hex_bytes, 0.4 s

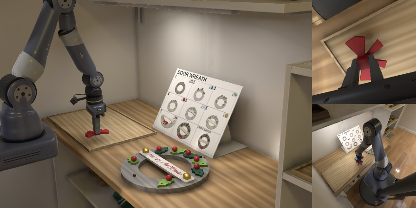R -268 601 1549, 0 100 0, -43 0 90, 22. Base. Camera 1460, -1 30 95, 100 3 0

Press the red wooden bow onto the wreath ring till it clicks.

7D83416797F58112B1D90800800800
